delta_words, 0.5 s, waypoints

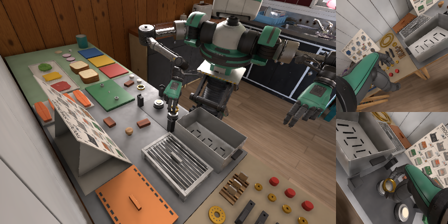R 71 573 705, 1 100 0, -37 0 -93, 42, tips 15 17 125, 24 74 125, 6 74 125, -10 42 56, -22 42 51. L 483 403 475, 0 100 0, 73 0 69, 64, tips 15 -7 125, 24 -86 126, 6 -86 125, -10 -40 66, -22 -39 59. Base. Camera 638, 5 65 76, 100 -7 0

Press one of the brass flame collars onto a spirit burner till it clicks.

R down 19 near 1 tipaway 0 close 14t502524495i498488497m500487496r500500500l500500500 L right 1 tipaway 0 open 1t500500500i500500500m500500500r500500499l500500499 B500500500
